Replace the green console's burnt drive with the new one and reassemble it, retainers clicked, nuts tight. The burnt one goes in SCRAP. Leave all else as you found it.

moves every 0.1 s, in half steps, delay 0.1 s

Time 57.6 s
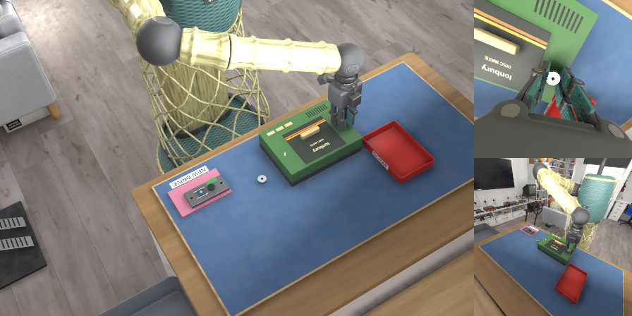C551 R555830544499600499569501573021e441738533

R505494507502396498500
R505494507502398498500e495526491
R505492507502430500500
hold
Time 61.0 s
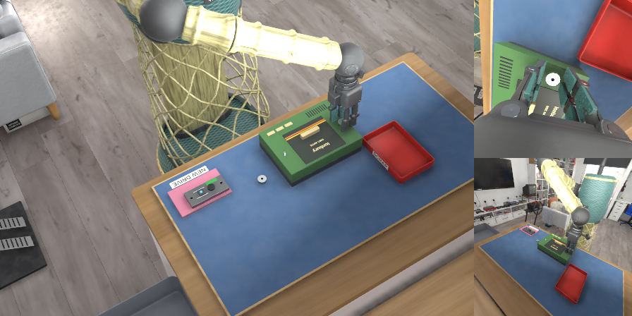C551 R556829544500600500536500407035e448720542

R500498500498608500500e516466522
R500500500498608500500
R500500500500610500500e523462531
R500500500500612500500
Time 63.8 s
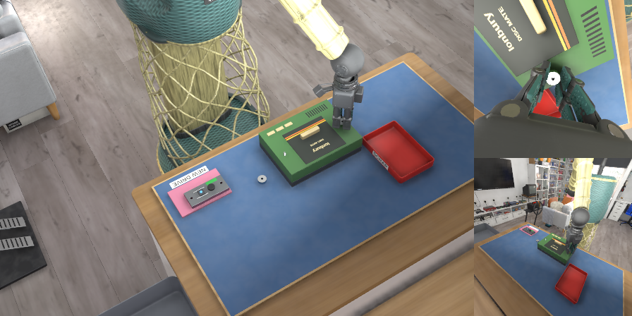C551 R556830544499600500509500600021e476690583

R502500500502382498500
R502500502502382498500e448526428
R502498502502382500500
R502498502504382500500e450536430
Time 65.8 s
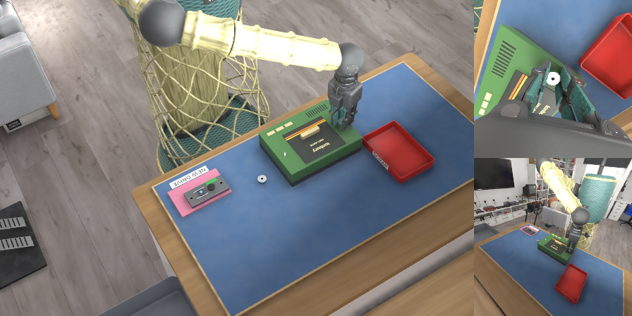C551 R555829544500600499585500448021e444728537

R506494505502396500500
R506494505502396500500e491532487
R506494505502396500500
R506494505504396498500e491528489
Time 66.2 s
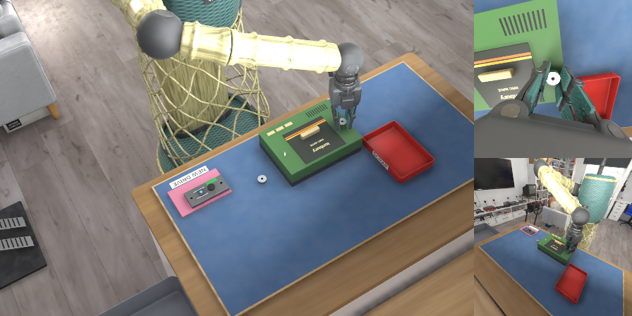C551 R555829544499600499597501524021e442734535

R506494505502398498500
R506494505502398498500e491524491
R506494505502396498500
R506494505502396498500e495522493
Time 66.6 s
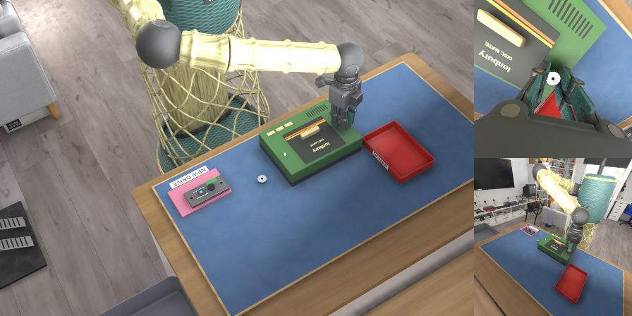C551 R555829544499600500553501585021e440739533

R506492505502400498500e495522493
R506492505502432498500e496514496
Re498506498
R506494505500494498500
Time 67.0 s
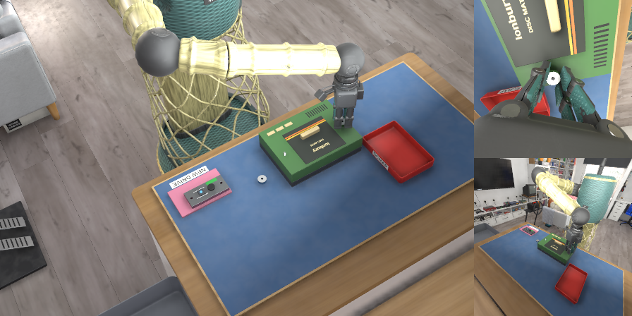C551 R555829543499600500497500600021e440743532

hold
hold
R500500502500500500500
hold
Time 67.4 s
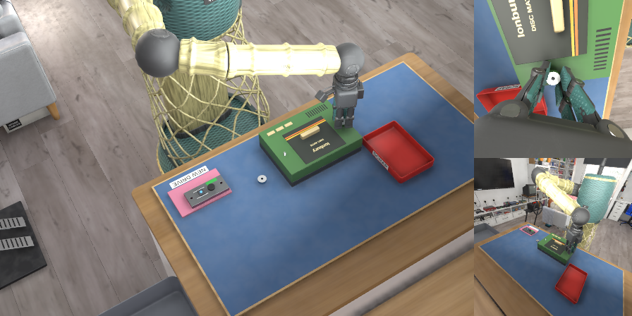C551 R555829543499600500495500600021e440743532

hold
R502500502
R502500502500500500514
R504498502500504500500
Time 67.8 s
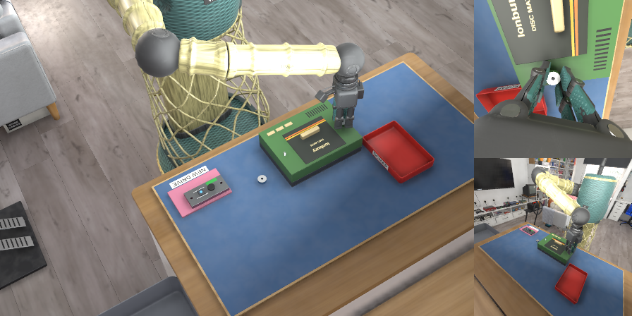C551 R555829544499600500495500600026e440743532

R506494505500508500500
R504494504500534498500
R500498502500574498500e500488502
R500498500500598500500
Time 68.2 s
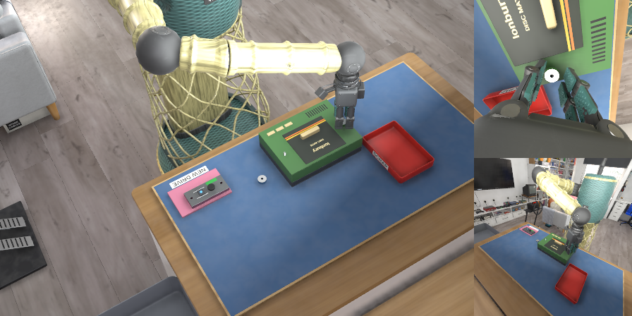C551 R556829544500600500523500597035e440741532

R500500500500602502500e505482507
R500500502500602500500
R500502502498602500500e505476509
R500498500498602500500e507476509
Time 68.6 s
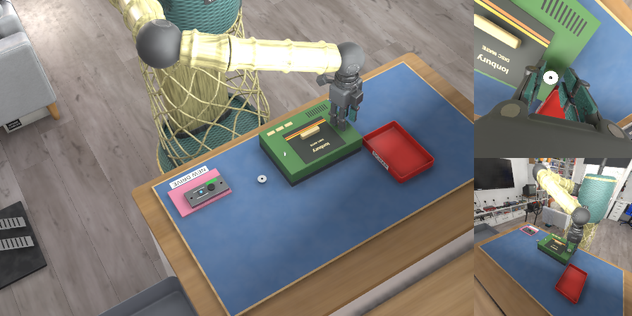C551 R556829544500600500584500554035e441736534

R500500500500604500500
R500500500500604500500e511474511
R500498500500604500500
R500500502500606500500e509476511
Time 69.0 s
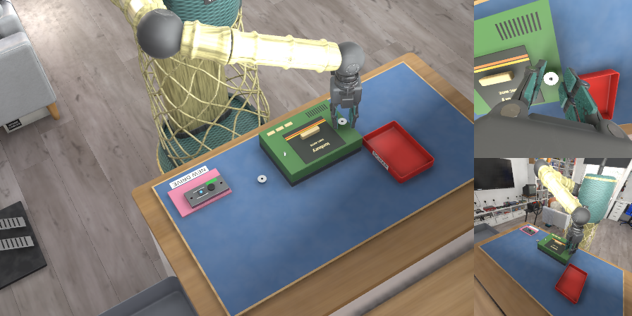C551 R556829544500600500598500479035e443730536

R500498500500606502500
R500500500500606502500e514472516
R500500500498608500500
R500500500498608500500e512466519
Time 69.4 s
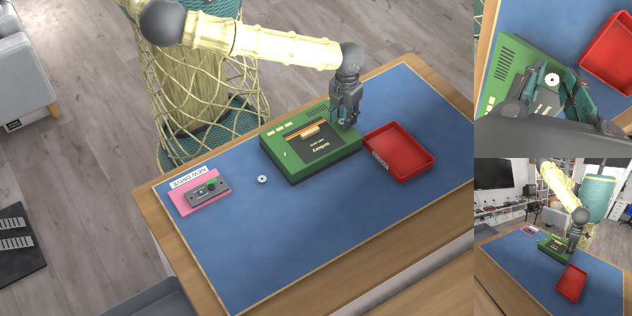C551 R556829544500600500552500415035e446723540

R500498500500608500500
R500500500500608500500e516466522
R500500500500606500500
R500500502500608500500e521462529
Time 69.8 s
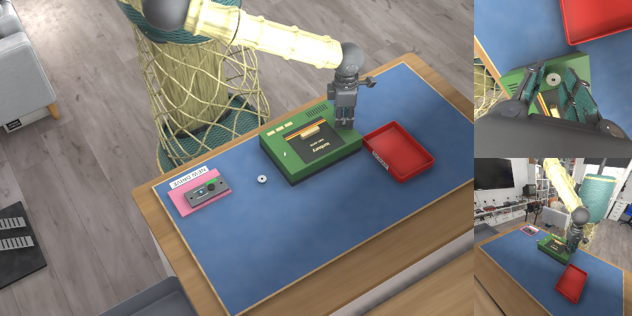C551 R556829544500600500475500403035e449716545

R500498500500612502500e523460531
R500500500500612502500
R500500500498612500500e528460537
R500500500498614500500
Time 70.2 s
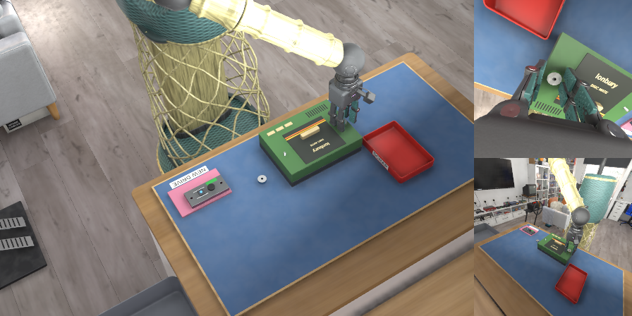C551 R556829544500600500411500454035e455707552

R498500500500616500500e533460546
R500498500500618502500e537460550
R500500500500618502500
R500500500498618500500e540464557
